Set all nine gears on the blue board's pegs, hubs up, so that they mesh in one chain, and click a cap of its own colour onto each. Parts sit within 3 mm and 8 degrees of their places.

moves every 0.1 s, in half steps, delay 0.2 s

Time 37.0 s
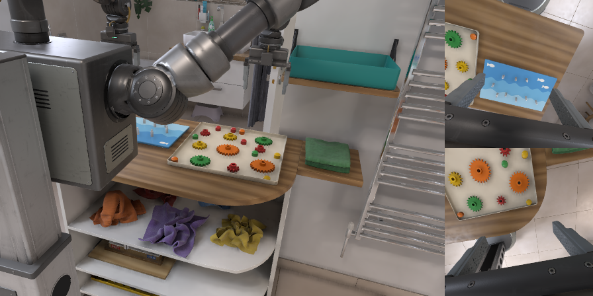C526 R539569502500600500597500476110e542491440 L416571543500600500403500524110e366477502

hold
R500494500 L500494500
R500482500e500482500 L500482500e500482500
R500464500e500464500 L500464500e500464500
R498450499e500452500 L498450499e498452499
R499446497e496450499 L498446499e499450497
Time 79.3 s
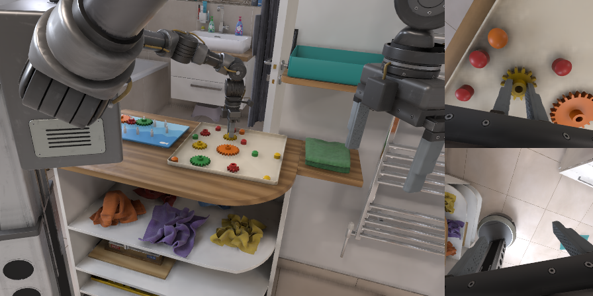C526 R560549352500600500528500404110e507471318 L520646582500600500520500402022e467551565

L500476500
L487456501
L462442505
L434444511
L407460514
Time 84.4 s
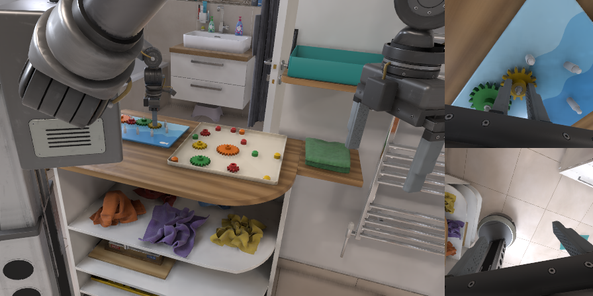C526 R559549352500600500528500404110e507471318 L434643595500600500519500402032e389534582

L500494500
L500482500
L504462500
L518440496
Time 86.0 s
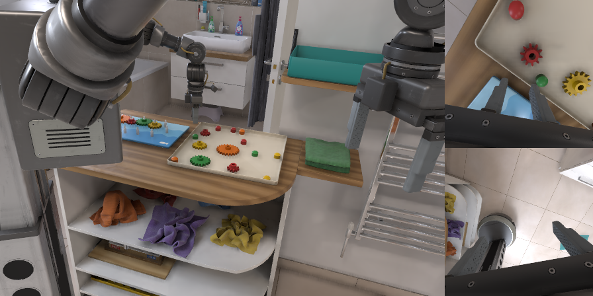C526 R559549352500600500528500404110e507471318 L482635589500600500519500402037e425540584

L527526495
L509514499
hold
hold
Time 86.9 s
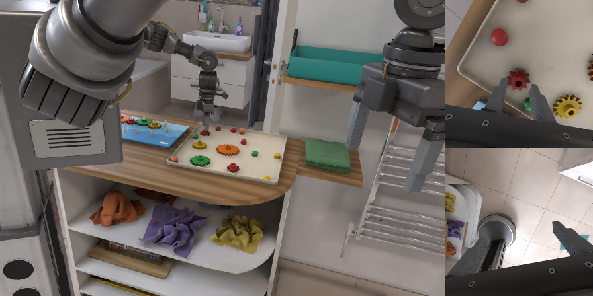C526 R560549352500600500528500404110e507471318 L492641588500600500519500402037e438545581

L500524500
L500518500
hold
hold
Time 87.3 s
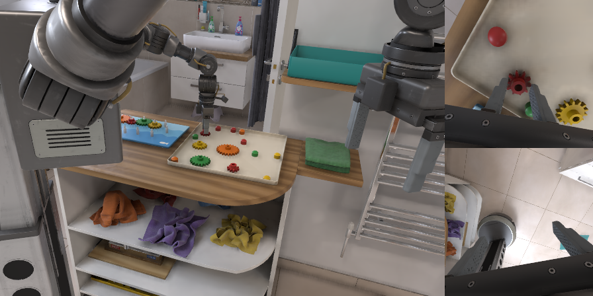C526 R559549352500600500528500404110e507471318 L492645588500600500519500402037e439547580

hold
hold
L500500500500500500475
hold
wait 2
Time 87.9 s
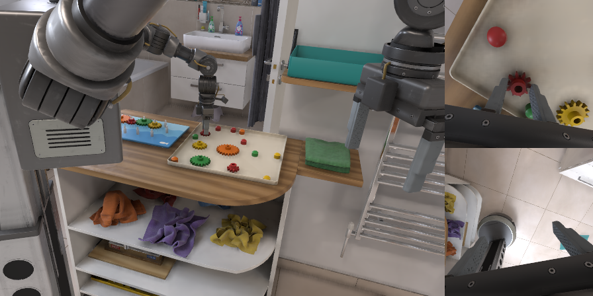C526 R559549352500600500528500404110e507471318 L492646588500600500519500402037e439547580

hold
L500484500
L497466501
L477444504500494500500
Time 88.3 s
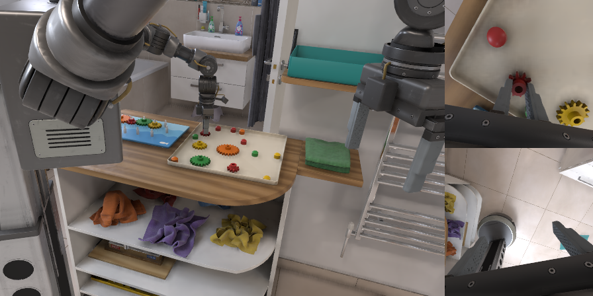C526 R559549352500600500528500404110e507471318 L492646588500600500519500402023e439547580

L448432508500490500500
L415438515498484499500
L393456518498480499500
L382476520497478501500
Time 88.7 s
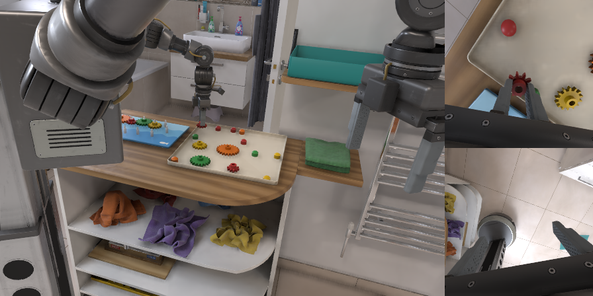C526 R560549352500600500528500404110e507471318 L486635589500600501523501403023e433543582

L376484522499476502500
L379494521499476502500
L384502518500478500500
L413512514500480500500
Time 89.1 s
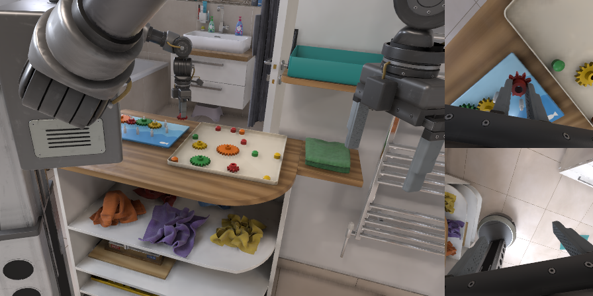C526 R559549352500600500528500404110e507471318 L462630593500600500538500407023e411537585

L443522511500484500500
L475520503500490500500
L493512502
L500502500
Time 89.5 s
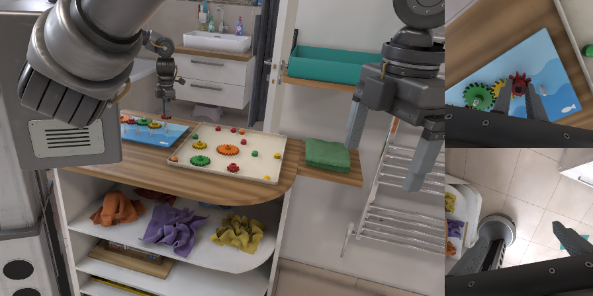C526 R559549352500600500528500404110e507471318 L447633596500600500549500413023e395534583

hold
hold
hold
hold
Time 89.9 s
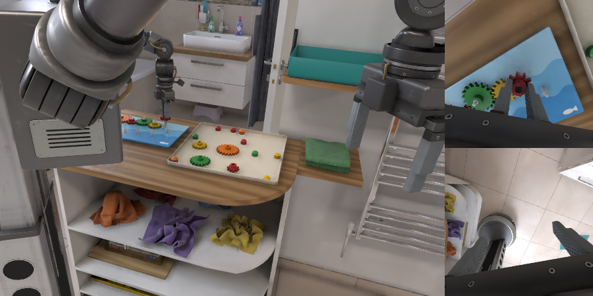C526 R560549352500600500528500404110e507471318 L446633596500600500550500413023e395534583

L502504501
L502506501500498500500
L500510500
L500512500
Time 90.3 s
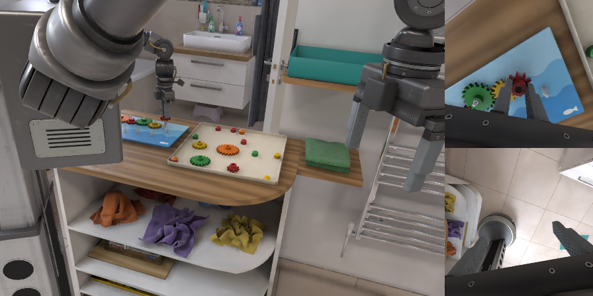C526 R560549352500600500528500404110e507471318 L447634596500600500550500413023e395535583

L500512500
L500512500
L500512500
L500512500
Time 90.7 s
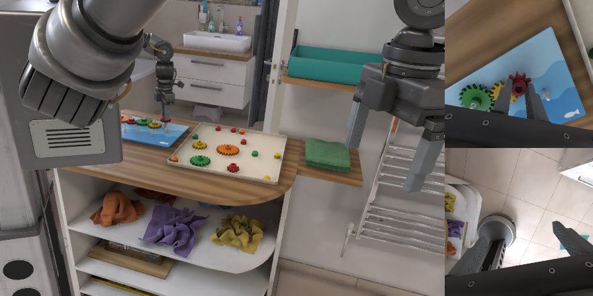C526 R559549352500600500528500404110e507471318 L447636596500600500551500414023e396535583

L500512500
L498512499
L500512500
L500512500
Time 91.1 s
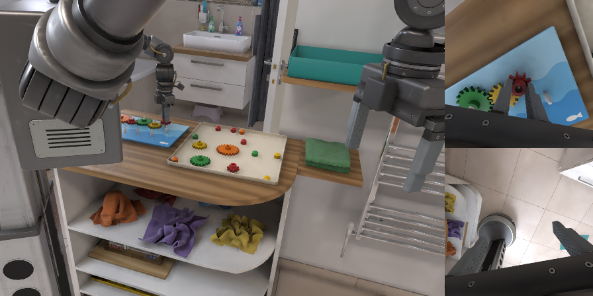C526 R559549352500600500528500404110e507471318 L447638596500600500551500414023e397536584

L501512498
L498512499
L500512500
L500512500
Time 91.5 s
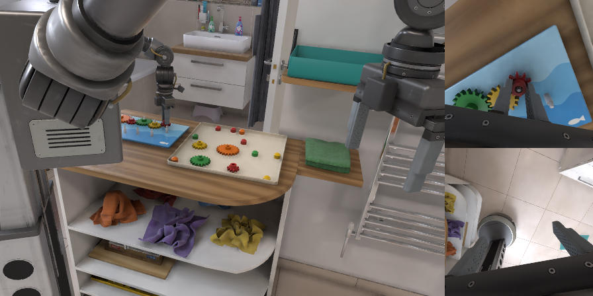C526 R559549352500600500528500404110e507471318 L447641596500600500551500414023e398537584

hold
hold
hold
L500500500500500500515
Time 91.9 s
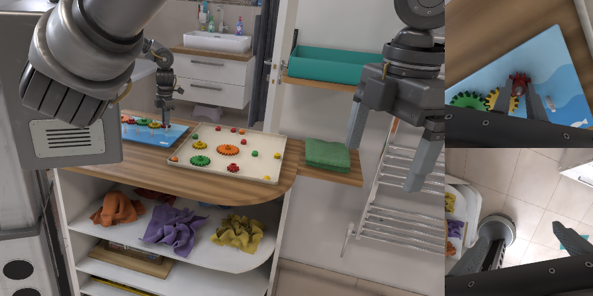C526 R559549352500600500528500404110e507471318 L447643596500600500551500414023e398537584

hold
hold
hold
hold
hold
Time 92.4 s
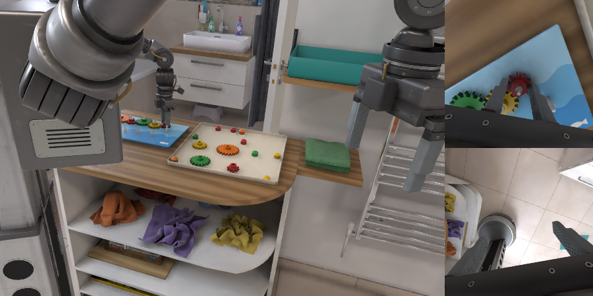C526 R559549352500600500528500404110e507471318 L447643596500600500551500414038e398537584

L500492500
L500478500
L508456495
L523434485
L545436470
L570458456
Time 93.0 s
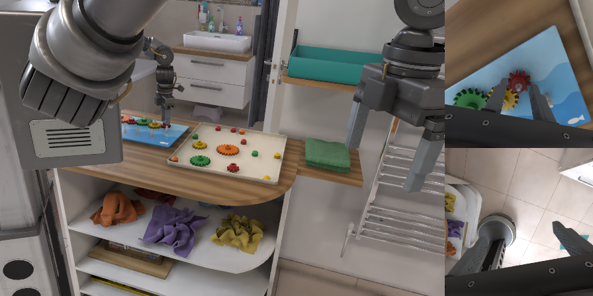C526 R559549352500600500528500404110e507471318 L447639596500600500551500414038e397536584

L589484444e577510510
L598500438e592514507
L597506440e597512502
L594510437
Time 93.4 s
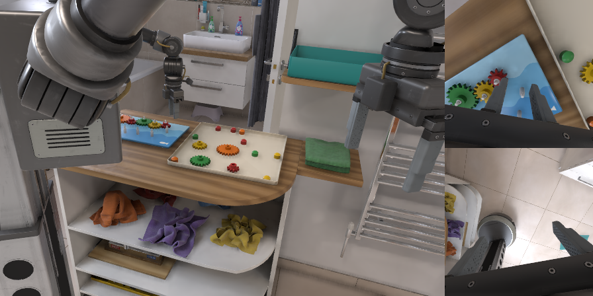C526 R559549352500600500528500404110e507471318 L459630588500600500551500414038e404536585

L593510439
L594512437
L596512438
L596512438
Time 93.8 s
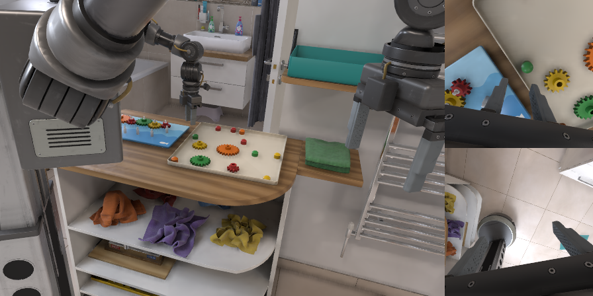C526 R559549352500600500528500404110e507471318 L478631576500600500551500414038e423539584

L596512438
L593512439e606498463
L591516440
L587520445
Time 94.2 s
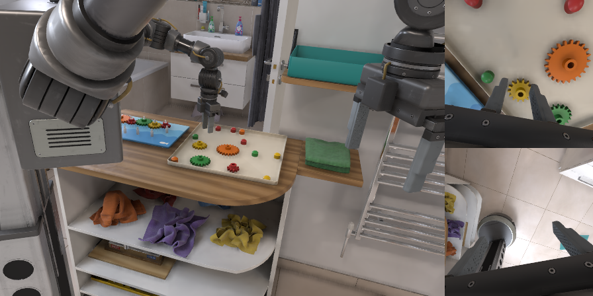C526 R560549352500600500528500404110e507471318 L497634564500600500551500414038e443543579

L570526456
L547528471
L523524485
hold
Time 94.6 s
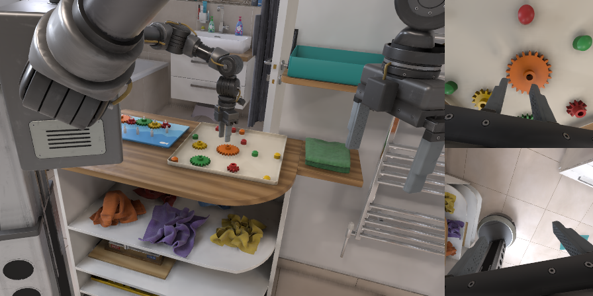C526 R560549352500600500528500404110e507471318 L514638553500600500551500414038e461545571

hold
hold
hold
L500510500
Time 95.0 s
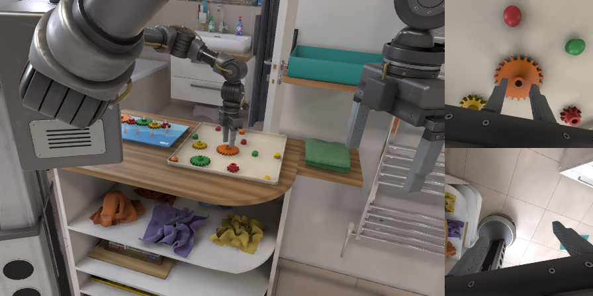C526 R559549352500600500528500404110e507471319 L517641551500600500551500414038e465547568

L500520500
L500526500
L500524500
L500516500
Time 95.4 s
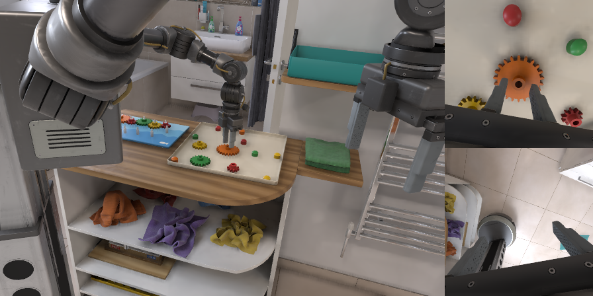C526 R560549352500600500528500404110e507471319 L517643551500600500551500414038e465548568

hold
hold
hold
L500500500500500500474
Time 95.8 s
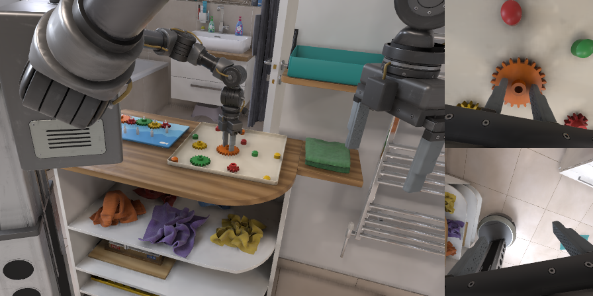C526 R560549352500600500528500404110e507471318 L517646551500600500551500414038e465550567

hold
hold
hold
hold
hold
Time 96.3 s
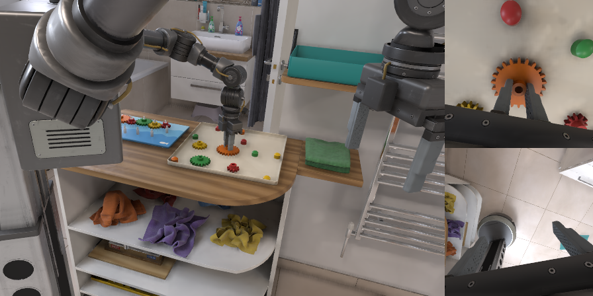C526 R560549352500600500528500404110e507471318 L517646551500600500551500414022e465550567

L498490499
L498476499
L489458507
L469444514500502500500
L443444526
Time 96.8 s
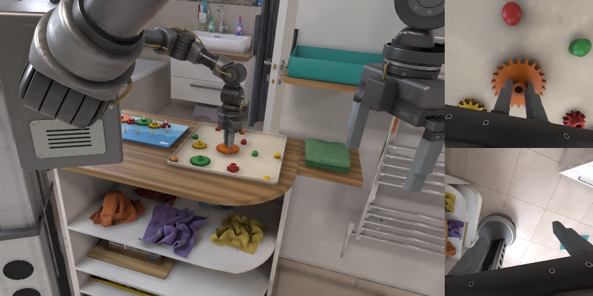C526 R560549352500600500528500404110e507471319 L517643551500600500551500414021e465549568

L418458536499504502500
L403474543499504502500
L398482545497504501500
L400486546498504499500
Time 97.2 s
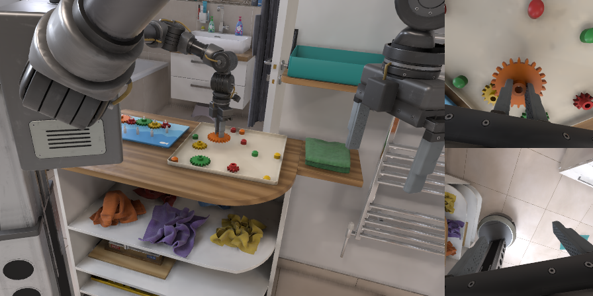C526 R560549352500600500528500404110e507471318 L504634556500600500549500413021e455543575

L398490545500504500500e394480531
L398490545500504500500
L398490545499504502500
L395492546499504502500
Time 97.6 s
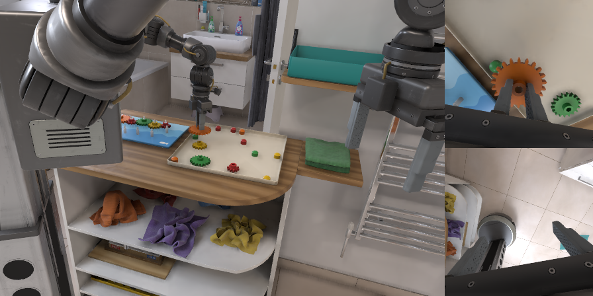C526 R560549352500600500528500404110e507471318 L484631565500600500547500412021e434540582

L398494545500506500500
L400498544
L405504543500504500500
L422512532
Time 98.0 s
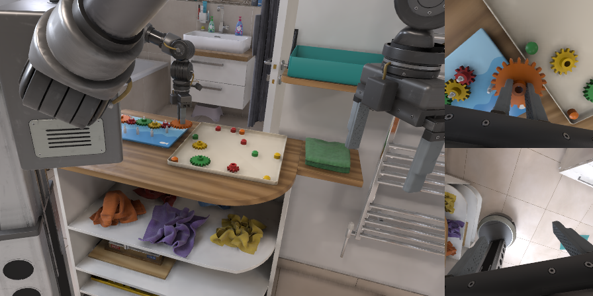C526 R560549352500600500528500404110e507471318 L464630574500600500544500410021e413536585

L451520522502504501500
L477520511
hold
L500504500
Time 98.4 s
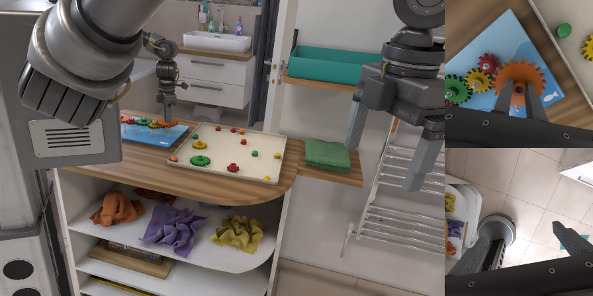C526 R559549352500600500528500404110e507471318 L451632580500600500541500409021e398535584

hold
hold
hold
L500504500
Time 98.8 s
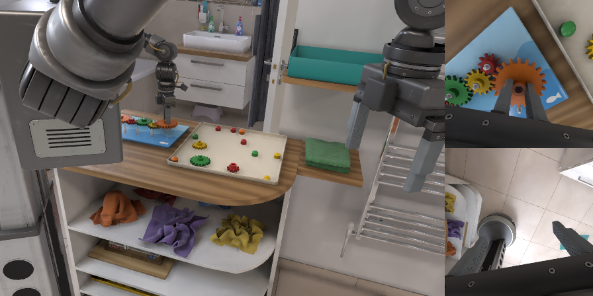C526 R560549352500600500528500404110e507471318 L450634580500600500541500409021e397535584

L503508499
L501510498
L500510500
L500512500
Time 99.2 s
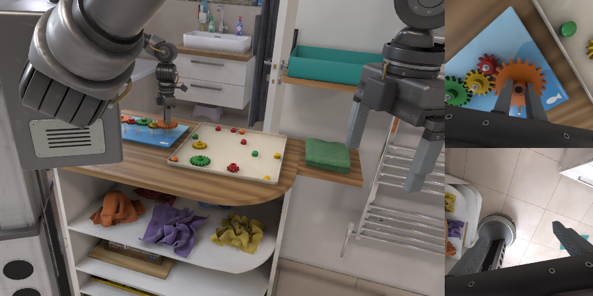C526 R560549352500600500528500404110e507471318 L451635580500600500541500409021e398535584

L500512500
L500512500
L500512500
L500512500
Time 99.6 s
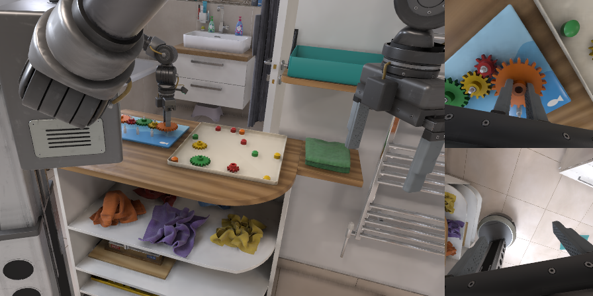C526 R559549352500600500528500404110e507471318 L450637580500600500541500409021e399536584

L498512499
L498512499
L500512500
L500512500498500499500
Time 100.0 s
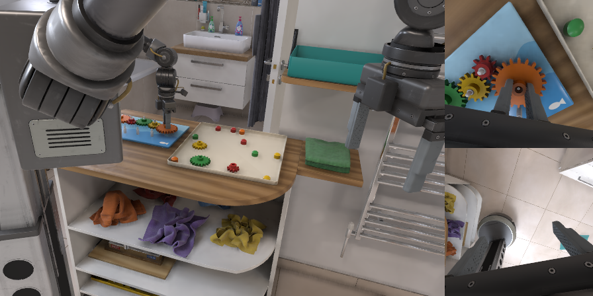C526 R559549352500600500528500404110e507471318 L450640580500600500541500409021e400537584

L500512500
L500512500
L500510500
hold
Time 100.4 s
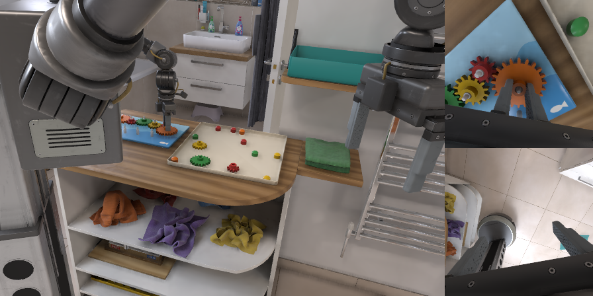C526 R560549352500600500528500404110e507471318 L450642580500600499541499409021e400537584

hold
L500500500500500500516
hold
hold
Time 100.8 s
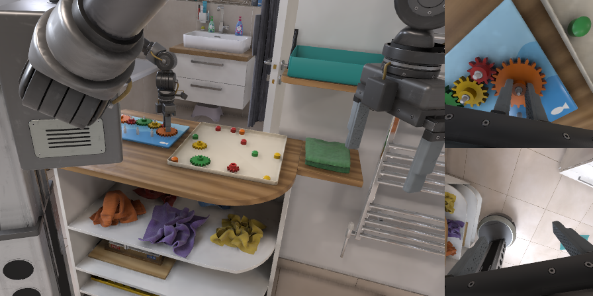C526 R559549352500600500528500404110e507471318 L450643580500600500541500409021e401538584

hold
hold
L500486500
L501466498
L518442487
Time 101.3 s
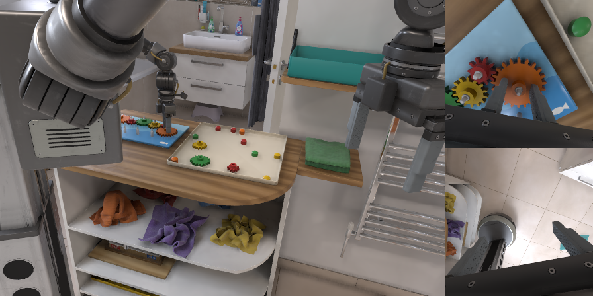C526 R559549352500600500528500404110e507471318 L450643580500600500541500409037e401538584

L540428474
L570444456
L590474442499500502500e593504507
L604504434
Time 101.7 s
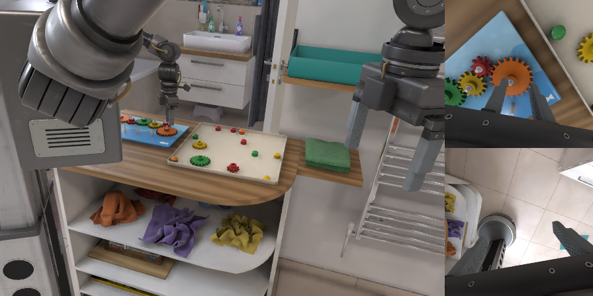C526 R559549352500600500528500404110e507471318 L455631577501600500541500409037e400536584

L606518435
L599530437
L593538441
L568542455
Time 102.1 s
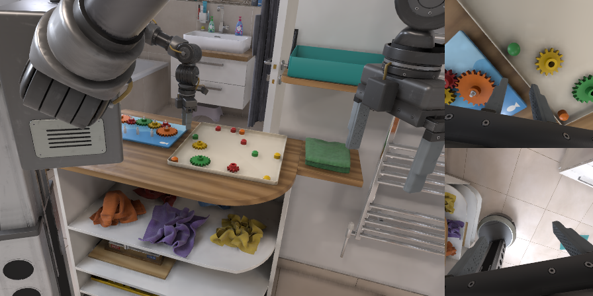C526 R560549352500600500528500404110e507471318 L475632565500600500541500409037e421538585

L540540474
L517528489
hold
hold
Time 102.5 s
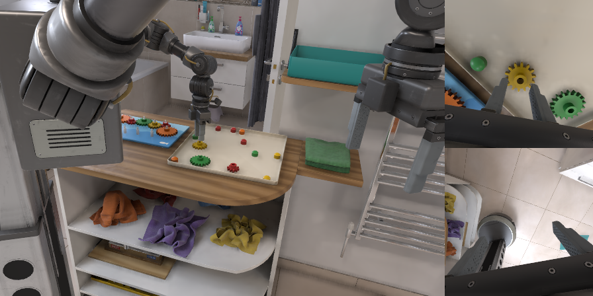C526 R560549352500600500528500404110e507471318 L487640557499600500541500409037e438543581

hold
hold
L500510500
L500520500
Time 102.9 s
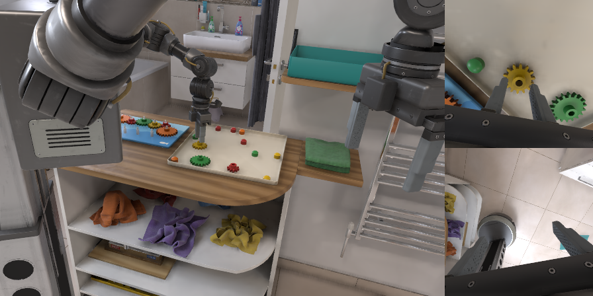C526 R559549352500600500528500404110e507471318 L487641557500600500541500409037e439544580

L500526500
L500522500
L500514500
hold
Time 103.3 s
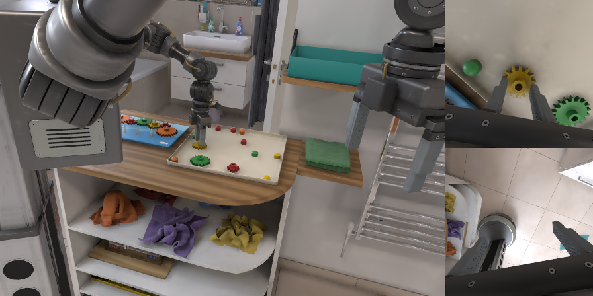C526 R559549352500600500528500404110e507471318 L488645557500600500541500409037e439546580

hold
hold
L498500499500500500475
hold
hold
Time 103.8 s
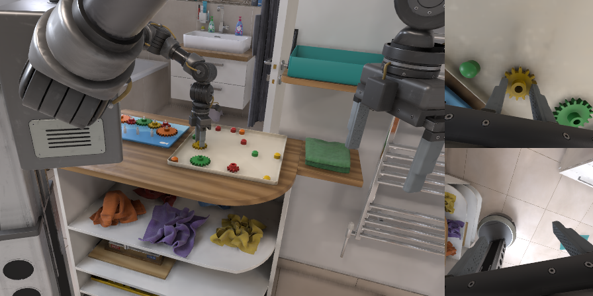C526 R559549352500600500528500404110e507471318 L488646557500600500541500409037e440547580

hold
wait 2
L500490500
L500476500
L490456505
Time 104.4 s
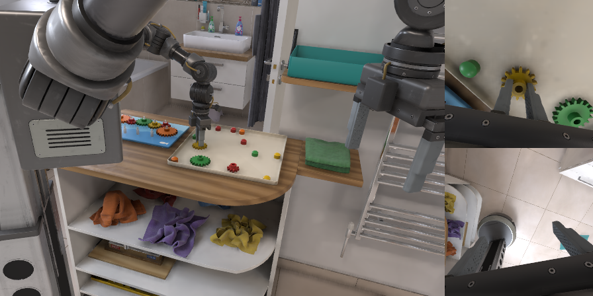C526 R559549352500600500528500404110e507471318 L487646557500600500541500409021e440547580

L467438509
L439436515500502500500
L411452520
L395470525500502500500
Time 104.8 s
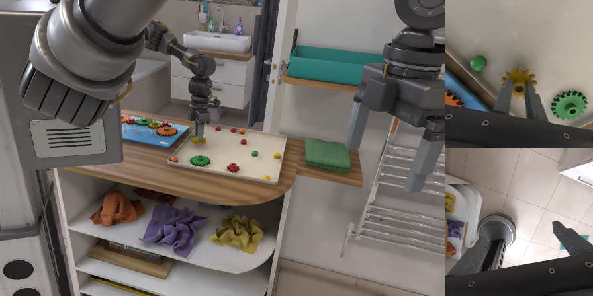C526 R560549352500600500528500404110e507471318 L485638558500600500541500409021e436543582

L388480526500504500500
L387486528
L386492525499504502500
L390498525
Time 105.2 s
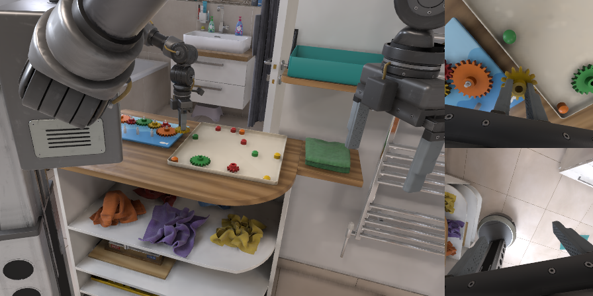C526 R559549352500600500528500404110e507471318 L469631561501600500540500408021e415538585

L393504524500502500500
L413510521500502500500
L443520515
L473520509500502500500
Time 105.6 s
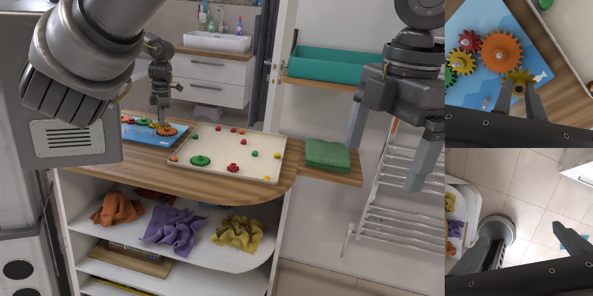C526 R559549352500600500528500404110e507471318 L444630567500600500538500407021e392534583

L490514503
hold
hold
hold
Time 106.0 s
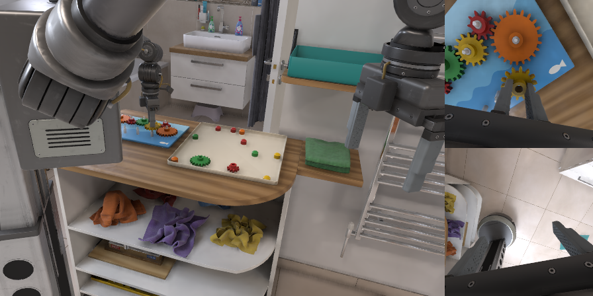C526 R559549352500600500528500404110e507471318 L436633569500600500537500407021e386532581

hold
L500502500
L501506498
L499510497
